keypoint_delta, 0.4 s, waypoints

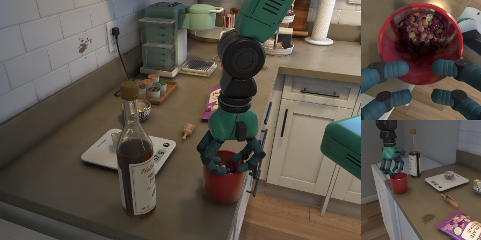R 103 413 517, 0 100 0, 99 0 17, 22, tips 18 -19 131, 18 19 131, -18 19 130, -18 -19 130. Camera 1419, 0 49 87, 100 0 0

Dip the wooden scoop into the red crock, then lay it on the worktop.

R496462522t500500500i500500500m500500500r500500500
